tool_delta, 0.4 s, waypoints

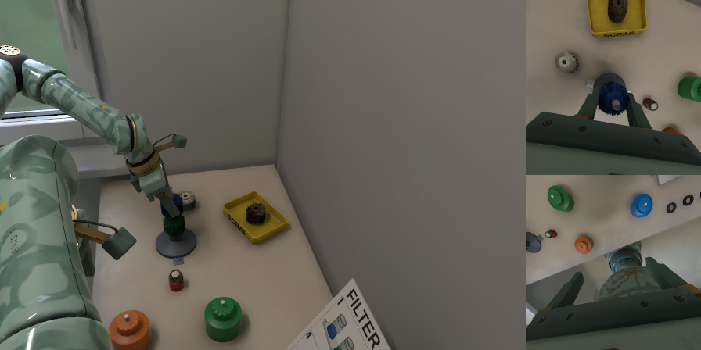R -223 485 339, 0 100 0, 8 0 -100, 110. L -177 656 734, 33 94 9, 30 -1 -95, 44. Base. Camera 786, 3 61 79, 100 -5 0

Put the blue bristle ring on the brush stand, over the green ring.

L492500516500500500490 B500500500
